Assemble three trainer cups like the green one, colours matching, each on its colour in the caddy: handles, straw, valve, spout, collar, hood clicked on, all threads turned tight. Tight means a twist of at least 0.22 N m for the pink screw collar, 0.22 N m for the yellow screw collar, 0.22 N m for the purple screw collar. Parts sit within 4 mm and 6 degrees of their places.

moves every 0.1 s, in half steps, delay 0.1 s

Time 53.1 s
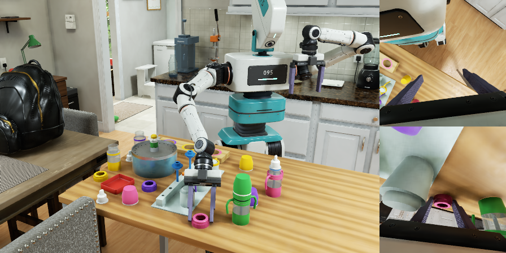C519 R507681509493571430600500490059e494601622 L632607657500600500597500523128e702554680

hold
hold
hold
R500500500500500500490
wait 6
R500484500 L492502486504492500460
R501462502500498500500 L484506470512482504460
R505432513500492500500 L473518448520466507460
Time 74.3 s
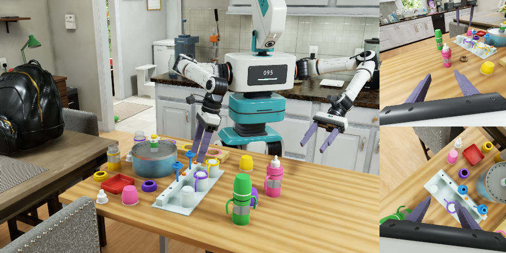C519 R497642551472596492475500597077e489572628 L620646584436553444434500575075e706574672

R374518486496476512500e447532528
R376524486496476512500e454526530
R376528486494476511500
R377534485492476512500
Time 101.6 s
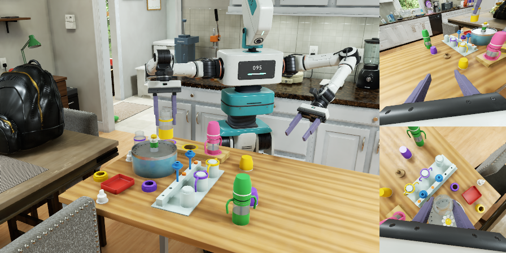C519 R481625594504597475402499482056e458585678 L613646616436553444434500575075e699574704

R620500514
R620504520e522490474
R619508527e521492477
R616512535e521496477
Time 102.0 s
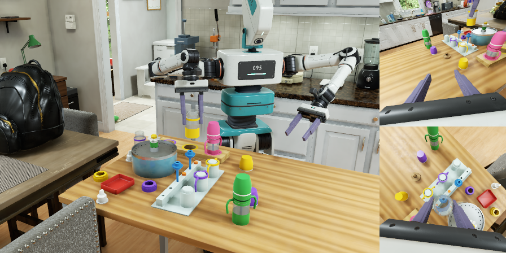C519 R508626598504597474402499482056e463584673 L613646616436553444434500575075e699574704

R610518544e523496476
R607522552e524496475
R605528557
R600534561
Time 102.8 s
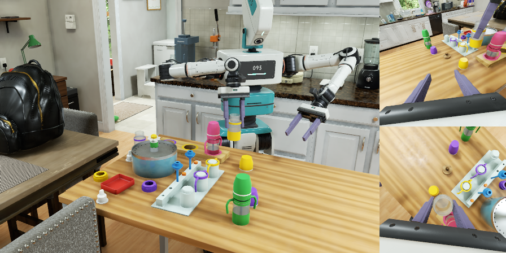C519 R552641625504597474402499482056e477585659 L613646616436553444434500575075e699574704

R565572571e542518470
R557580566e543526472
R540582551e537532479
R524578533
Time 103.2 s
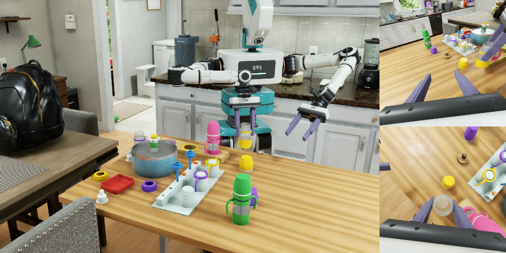C519 R564658639504597475402499482056e487590653 L613646616436553444434500575075e699574704

R511562517
R503544507
R501526502
R500514500
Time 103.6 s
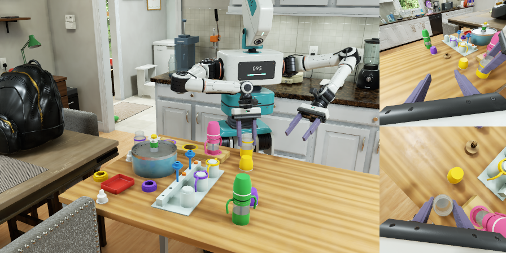C519 R566668641504597475402500482056e489595652 L613646616436553444434500575075e699574704

R500508500
R500508500
hold
hold
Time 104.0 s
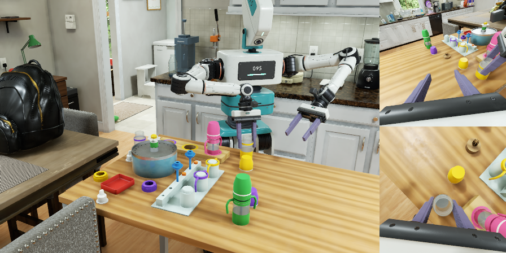C519 R566670641504597475402500482056e489596652 L613646616436553444434500575075e699574704

R500502500500500500515
hold
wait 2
R499500498
hold
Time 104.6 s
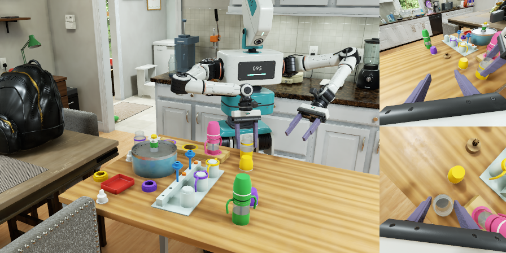C519 R566670641504597475402500482071e489596652 L613646616436553444434500575075e699574704

hold
hold
R500482500
R500464500
R500446500
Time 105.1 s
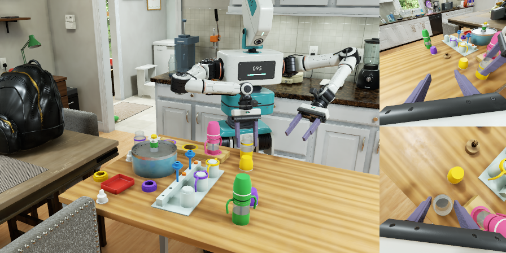C519 R566666641504597475402500482071e488595653 L613646616436553444434500575075e699574704

R500434500500502500503
R497440497502504499500
R487454490504510500500
R465472467509520501500
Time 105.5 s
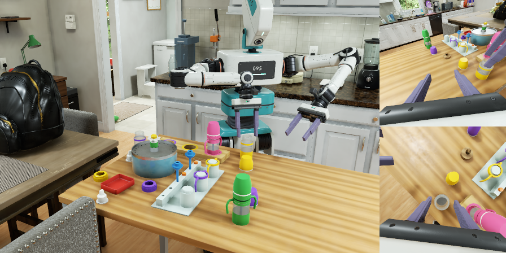C519 R565655641504597476401500484071e488590653 L613646616436553444434500575075e699574704

R443490443512528502500e464494519
R427502426513530501500e460498523
R419510418513532499500e464502523
R418516415513532499500
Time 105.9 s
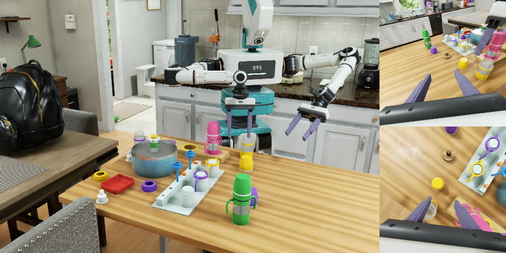C519 R550653625499599486400500509074e479588658 L613646616436553444434500575075e699574704

R417516413513528499500
R418520415510528498500
R419524418510528498500
R429524425508524499500
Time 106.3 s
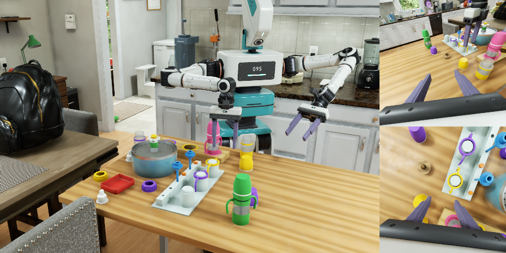C519 R534657608499600495404500528074e476591660 L613646616436553444434500575075e699574704

R441520435506520498500
R460514456504514498500
R476510473500508500500
R490504487
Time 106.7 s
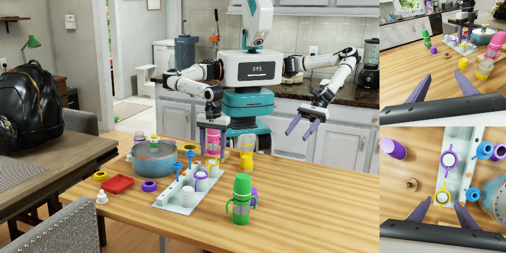C519 R522661596500600501409500541074e479593658 L613646616436553444434500575075e699574704

hold
R500500500500500500500
hold
hold
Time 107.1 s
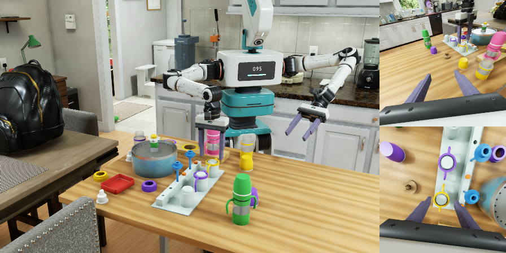C519 R521661595500600500409500541074e479593658 L613646616436553444434500575075e699575704

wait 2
R506514500
R510530498501500502500
R506532498
R502526499
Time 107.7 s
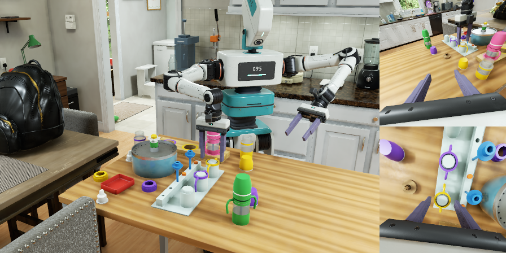C519 R523665595500600500409499541074e481595657 L613646616436553444434500575075e699575704

R501514502
hold
hold
R500500500500500500474
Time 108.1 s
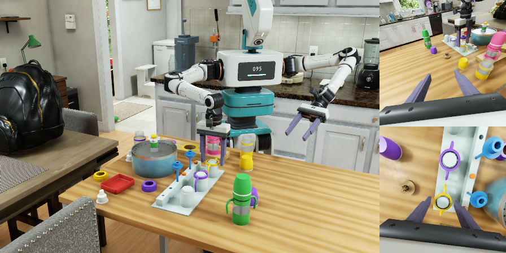C519 R523668595500600500409499541074e481596657 L613646616436553444434500575075e699575704

hold
hold
hold
hold
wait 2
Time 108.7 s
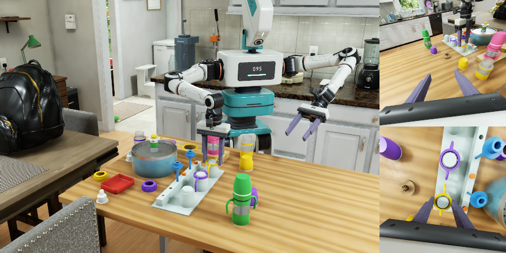C519 R523668595500600500409499541057e481596657 L613646616436553444434500575075e699575704

hold
R500484500
R502464499499502498500
R507440508499506498500
R517420521500512500500
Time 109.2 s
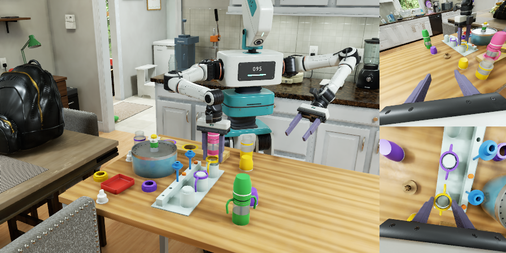C519 R523660596501600500410501543057e480593657 L613646616436553444434500575075e699575704

R533418545500520500500
R550426564500522500500
R561442577503524501500
R567454585503524501500
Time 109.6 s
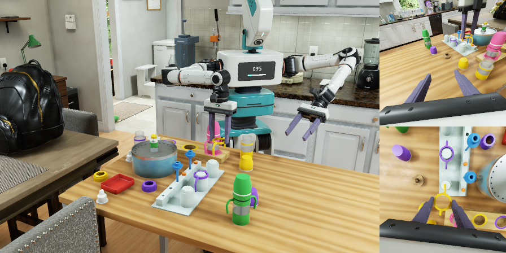C519 R532645606500600499417501555057e478588659 L613646616436553444434500575075e699575704

R571466590502524499500
R572474592502524499500e513476495
R574480591502524499500e523478488
R576486592502524499500e532484483
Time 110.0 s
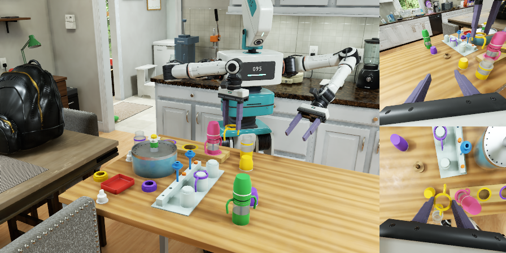C519 R547638626500600498428501570057e479584658 L613646616436553444434500575075e699575704

R577492594502526499500e539484480
R574496591502526499500e546480479
R565502581502524499500
R554506569504522498500
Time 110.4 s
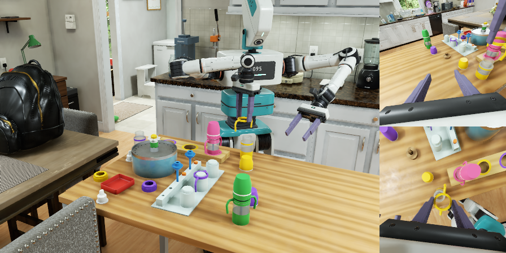C519 R564636648499600498445501584057e491579653 L613646616436553444434500575075e699575704

R536508546504518498500
R521508524501514497500
R508506510
R503502501500502500500
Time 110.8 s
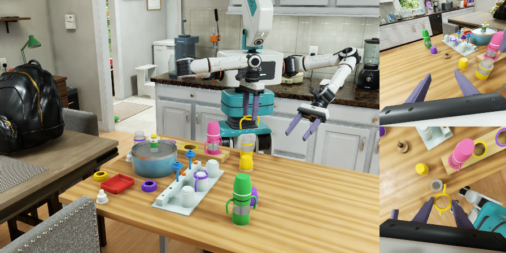C519 R570638655500600499454500589057e495578651 L613646616436553444434500575075e699575704

hold
R500500500
hold
hold
hold
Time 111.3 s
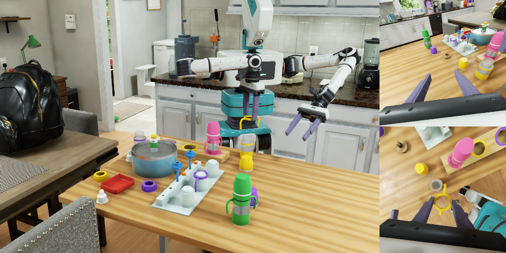C519 R570638655500600500454500589057e495578651 L613646616436553444434500575075e699575704

R494504481
R488510460
R484526450502500499500
R482542451
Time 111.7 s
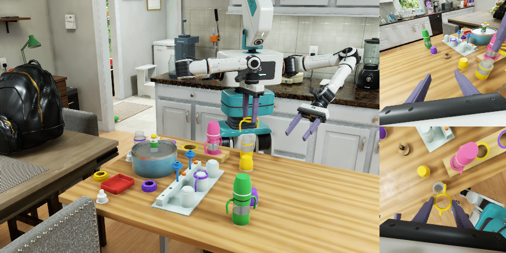C519 R568640649500600500454500589057e494579652 L613646616436553444434500575075e699575704

R488556464
R494564481
R499556492
R499544498
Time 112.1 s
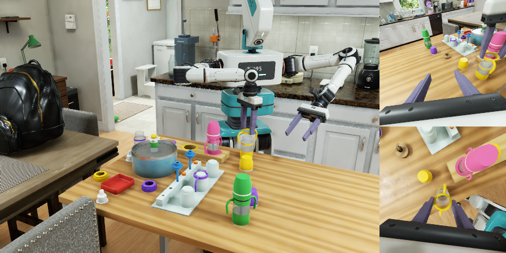C519 R566654642500600501454500589057e491587651 L613646616436553444434500575075e699575704

R500534500
R500532500
R500528500
R500522500
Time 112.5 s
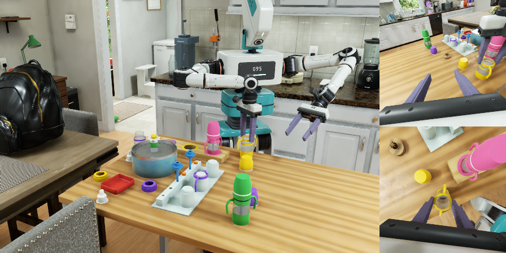C519 R566661642500600500454500589057e491591651 L613646616436553444434500575075e699575704

R501510502
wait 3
R500502500500500500515
hold
hold
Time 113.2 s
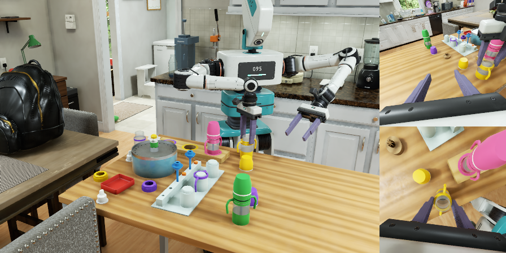C519 R566662642500600500454500589057e491591651 L613646616436553444434500575075e699575704

hold
hold
hold
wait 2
R500484500
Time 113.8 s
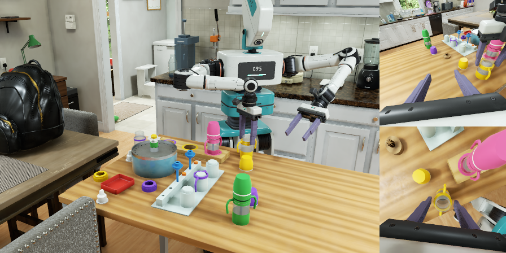C519 R566662642500600500454500589072e491591651 L613646616436553444434500575075e699575704

R499464498500500500468
R496442495500496500500
R487428490500490500500
R464422476500482500500
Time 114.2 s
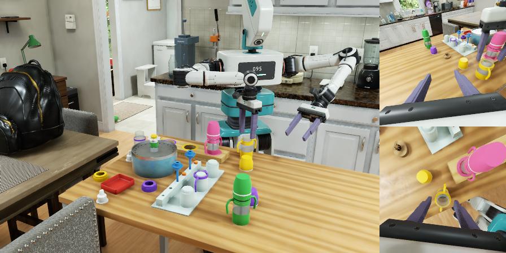C519 R565651641500600500451500587070e490586652 L613646616436553444434500575075e699575704

R440428459500476500500
R423442447500474500500e450478531
R411456439500472500500
R407470436501472502500
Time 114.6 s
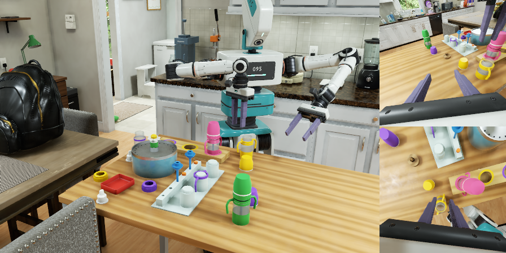C519 R548637630501600500435500576040e480582659 L613646616436553444434500575075e699575704

R407480434501474502500
R404490433498474501500
R402498434498472501500
R402506434499472503500
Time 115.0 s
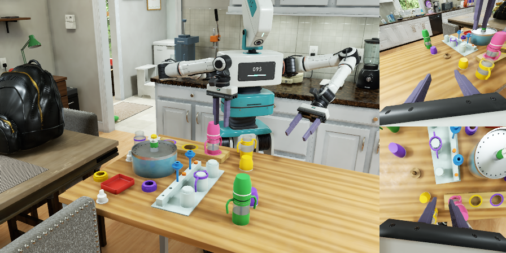C519 R527634616501600501421500561040e472584664 L613646616436553444434500575075e699575704

R406514432499472503500
R408526434498472501500
R412538438498472501500
R428548449498474501500e499508498
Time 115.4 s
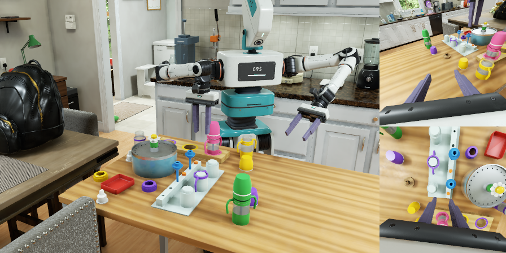C519 R507639601501600501410500543040e470587665 L613646616436553444434500575075e699575704

R448554463498476501500
R472544479496484502500
R490532491499492503500
R499516498499496503500
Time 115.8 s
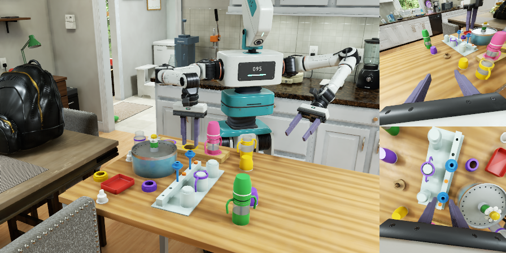C519 R499648596501600500405500532040e470589665 L613646616436553444434500575075e699575704

R502506499498498501500
hold
R500500500
hold
hold
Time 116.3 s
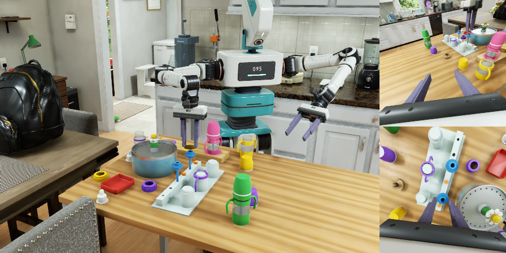C519 R499650596500600500405500530040e470589665 L613646616436553444434500575075e699575704

hold
R500516500
R500534500
R500536500
R500526500
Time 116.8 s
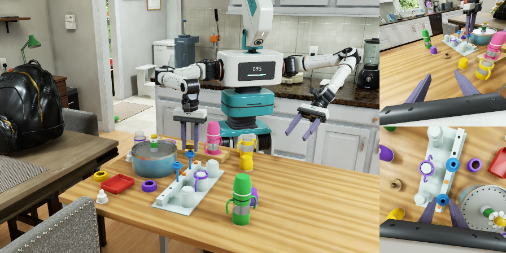C519 R499655596500600500405500531040e470591665 L613646616436553444434500575075e699575704

hold
R500502500
hold
R500500500500500500475
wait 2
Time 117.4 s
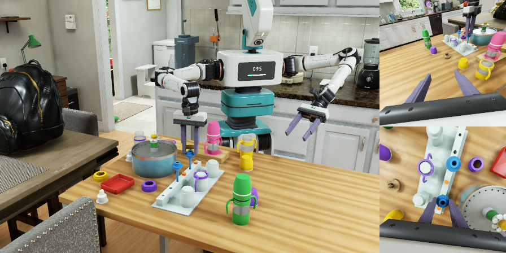C519 R499657596500600500405500531040e469592665 L613646616436553444434500575075e699575704

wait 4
R500500500500500500490
hold
hold
R500486500
R500468500
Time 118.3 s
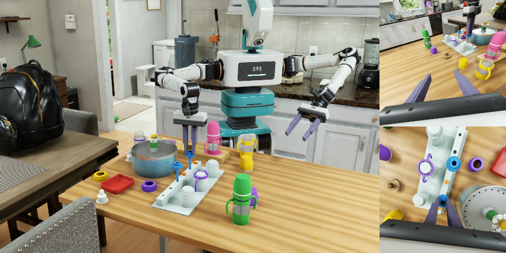C519 R499656596500600500405500531023e469592665 L613646616436553444434500575075e699575704

R502452499
R505448502
R520450513
R540456529
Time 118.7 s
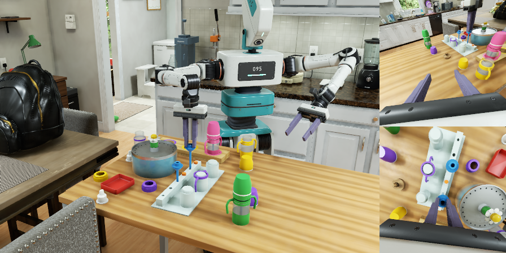C519 R500646597500600500405500531023e470588665 L613646616436553444434500575075e699575704

R564458545
R583458557
R589462561
R593468564e515480490
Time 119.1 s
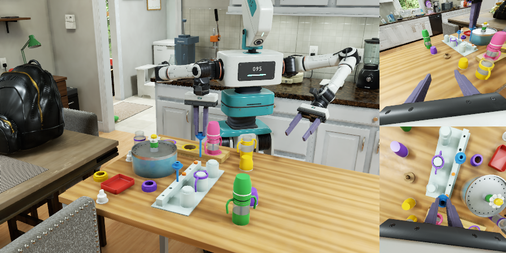C519 R515637607499600499405500531023e470586665 L613646616436553444434500575075e699575704

R595470565
R595472565
R595476565
R595480565
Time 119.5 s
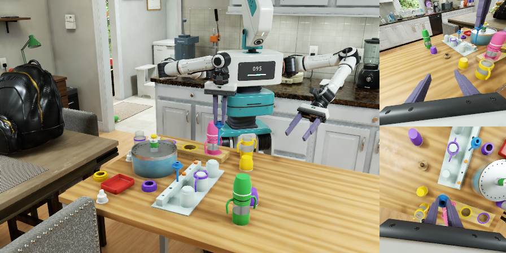C519 R536630622499600499405500531023e476581661 L613646616436553444434500575075e699575704

R595482565
R593484564e552476475
R582492558e549478478
R569498548e546484481
